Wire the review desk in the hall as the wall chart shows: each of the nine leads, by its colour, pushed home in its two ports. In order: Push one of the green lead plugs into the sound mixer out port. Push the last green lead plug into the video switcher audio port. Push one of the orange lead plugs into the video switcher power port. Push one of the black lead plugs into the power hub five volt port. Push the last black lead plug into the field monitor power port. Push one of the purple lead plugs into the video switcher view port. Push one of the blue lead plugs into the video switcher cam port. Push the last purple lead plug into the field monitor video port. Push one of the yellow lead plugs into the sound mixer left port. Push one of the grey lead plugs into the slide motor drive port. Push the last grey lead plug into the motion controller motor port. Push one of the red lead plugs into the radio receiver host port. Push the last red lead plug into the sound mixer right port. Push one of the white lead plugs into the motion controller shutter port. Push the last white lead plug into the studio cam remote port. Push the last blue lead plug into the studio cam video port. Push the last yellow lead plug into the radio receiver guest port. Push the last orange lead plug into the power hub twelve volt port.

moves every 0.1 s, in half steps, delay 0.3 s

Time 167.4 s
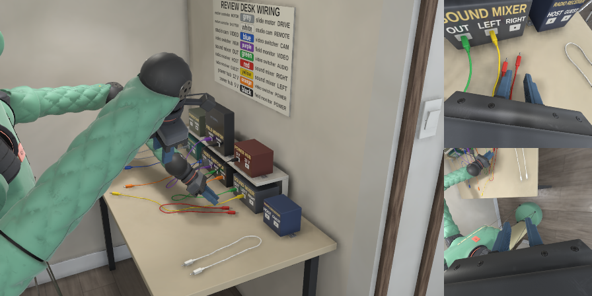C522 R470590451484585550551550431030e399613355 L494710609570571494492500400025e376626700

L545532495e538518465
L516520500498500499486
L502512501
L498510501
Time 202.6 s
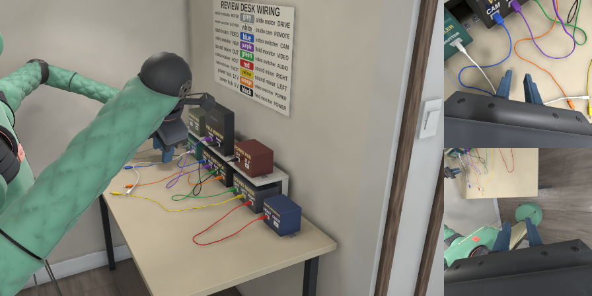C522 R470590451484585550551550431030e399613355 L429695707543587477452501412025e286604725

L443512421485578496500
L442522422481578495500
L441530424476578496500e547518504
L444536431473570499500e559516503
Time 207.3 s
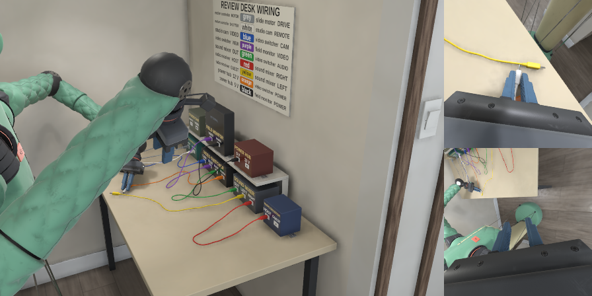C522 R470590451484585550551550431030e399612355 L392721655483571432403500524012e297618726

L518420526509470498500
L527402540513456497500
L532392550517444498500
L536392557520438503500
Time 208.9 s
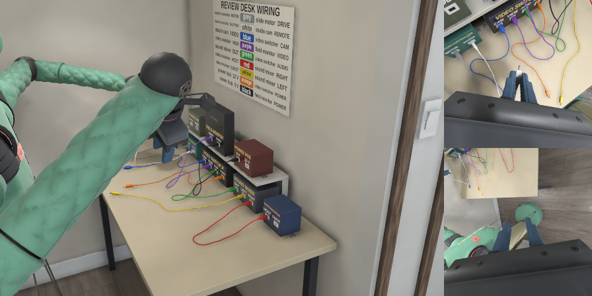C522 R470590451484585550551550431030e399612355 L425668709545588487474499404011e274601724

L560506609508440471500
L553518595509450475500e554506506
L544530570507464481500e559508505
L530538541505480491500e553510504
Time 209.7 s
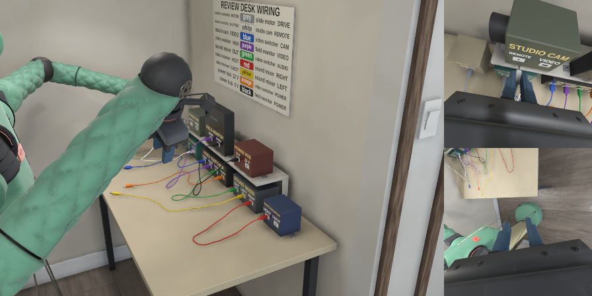C522 R470590451484585550551550431030e399613355 L449675749564571531544500410011e291602726

L498502499
hold
hold
hold
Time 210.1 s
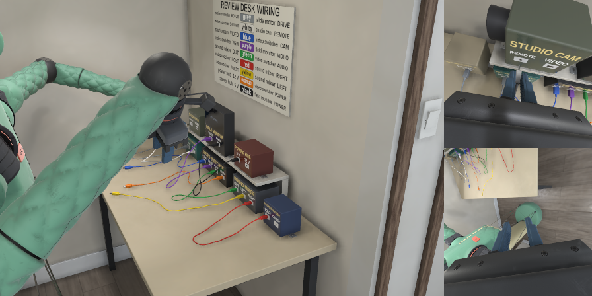C522 R470590451485585550551550431030e399613355 L451679750564570532545500411011e294603726

L499498502
L507496506501498498500
L514496510
L520496511
L522496512
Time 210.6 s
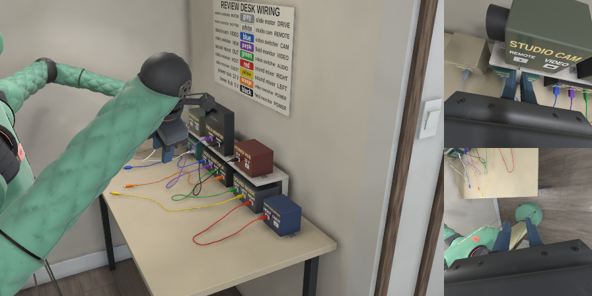C522 R470590451485585550551550431030e399613355 L451679750564570532545500411011e295603726

L520496511
L516496510
L504500507
L505500505
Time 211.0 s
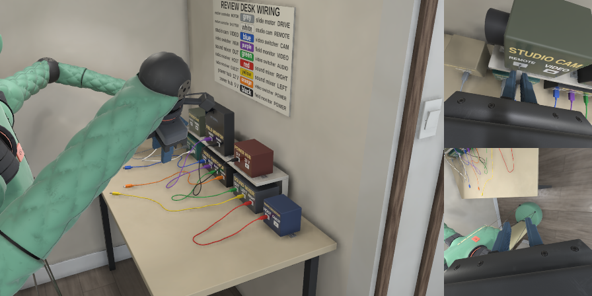C522 R469589451485585550552550431030e399613355 L454678752563571532545500411011e298603726

L506500508
hold
L508500508
hold
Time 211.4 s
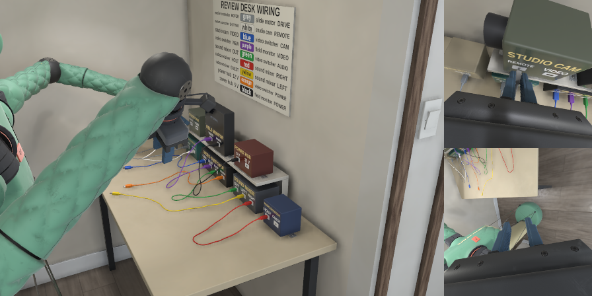C522 R470590451484585550551550431030e399612355 L455678752563570532545500411011e299603726

hold
L511500507
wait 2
L511498507
hold
L512498507
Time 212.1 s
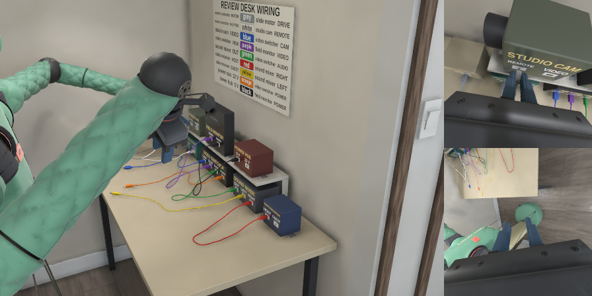C522 R470590451485585550551550431030e399612355 L455678752563571532545500411011e300603726

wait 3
L512498507500500500500
L511496507497500505500
L509496506495500509500
L509494506495500511500
L507494504496500507500
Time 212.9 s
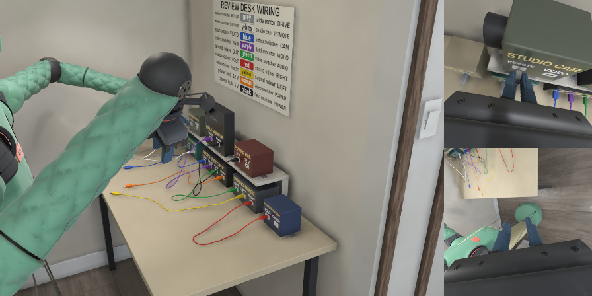C522 R470590451485585550551550431030e399612355 L455678752561573531545500411011e300603726

L505492503
L505492503502500499500
hold
hold
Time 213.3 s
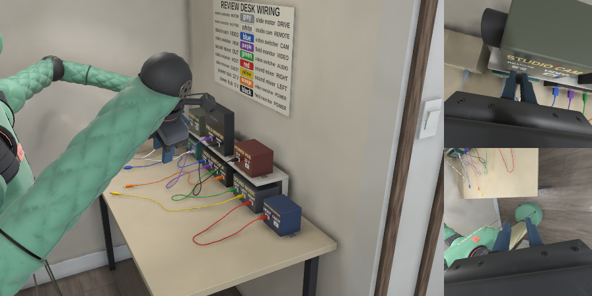C522 R470590451484585550551550431030e399612355 L455678752555579528545500411011e303601726

hold
L507494504
L509494505
hold
L511496507
hold
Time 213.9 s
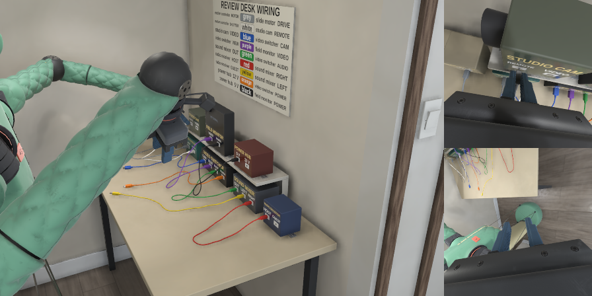C522 R470589451485585550551550431030e399613355 L455678752555579528545500411011e304601726

hold
hold
hold
L511496507503500495500
L509498506506500487500
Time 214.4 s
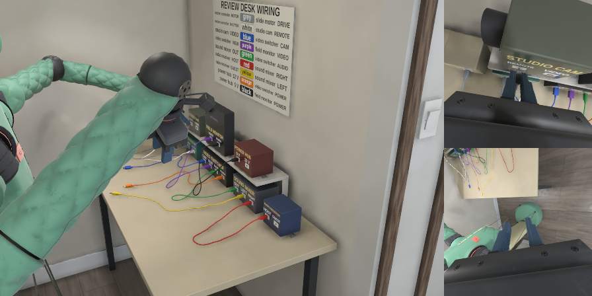C522 R470590451485585550551550431030e399612355 L455678752555579528545500411011e304601726

L509498506509500482500
L509500506509500482500
L511500507508500484500
L509500505508500484500
L507500504507500483500
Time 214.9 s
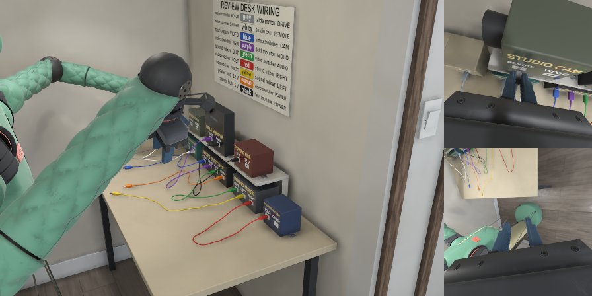C522 R470590451485585550551550431030e399612355 L455679752560574531545500411011e302602726

L505500503507500483500
L505500503506502487500
L507500504
L509500505
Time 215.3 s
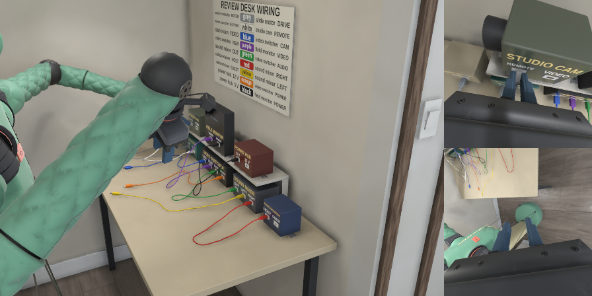C522 R470590451484585550551550431030e399612355 L457679753567565535546500411011e299606726

hold
L511500507
hold
L509500506
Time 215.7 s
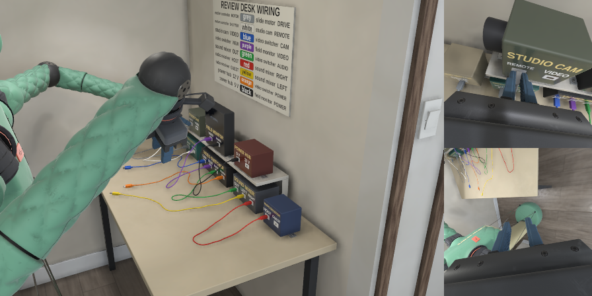C522 R469589451485585550552550431030e399612355 L457679753570562536545500411011e298608726

hold
hold
L500498500501500498500
L500500500501500498514
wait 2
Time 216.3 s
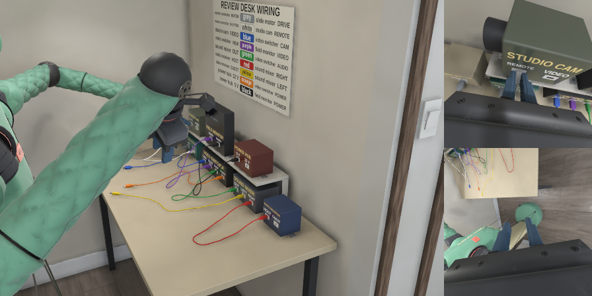C522 R470590451485585550551550431030e399612355 L457679753570562535545500411011e298608726

hold
L494492500502500499500
L485486496
L474478489
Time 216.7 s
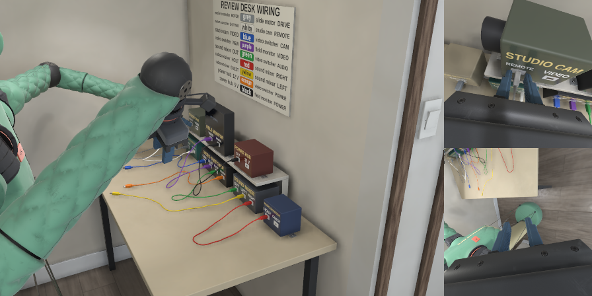C522 R470590451485585550551550430030e399613355 L458680753571561535545500411025e298608726

L460466479498506501500
L444460469497512503510
Re510498503 L434472462496526507500e439480494
L431484457497540512500
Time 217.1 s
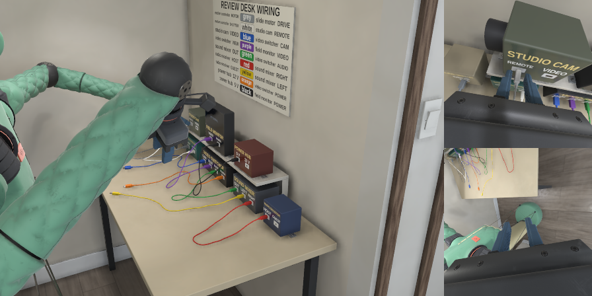C522 R470590451485585550551550431030e399613355 L455677752571561536545501411025e294608726

L444498462496544514500
L458512470496544514500
L467518477496544514500
L471520476498548514500
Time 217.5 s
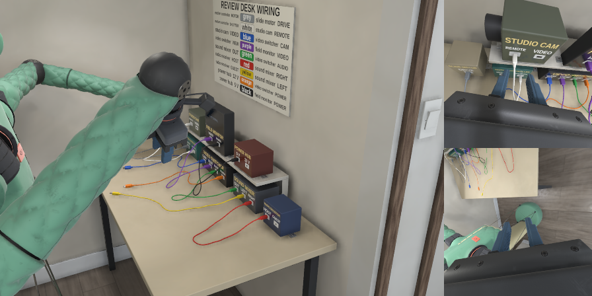C522 R469589451485585550551550431030e399613355 L442671744573565522528501404035e279604725

L477520477500552515500
L478520480502556515500
L478522480504562516500
L478526480507570514500e558498507
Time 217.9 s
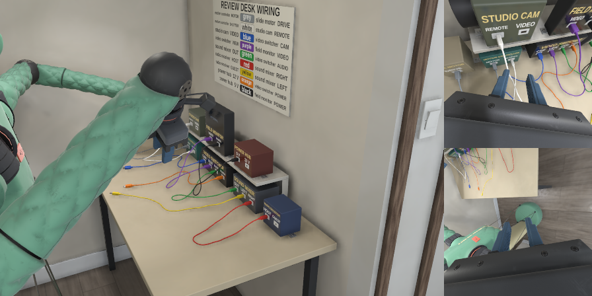C522 R470590451484585550551550431030e399613355 L434675738568573496494500400035e274605724

L474528481509576513500
L472526480510576511500
L466530479508578508500
L461528477505576503500
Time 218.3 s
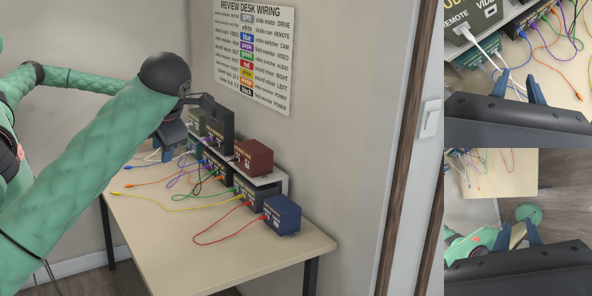C522 R470589451485585550551550431030e399613355 L429681734551580470450500414035e281606725

L451528475503576503500e543508501
L443524472504574501500e537502502
L438522469500578500500e535504501
L436520468496578501500e533506501
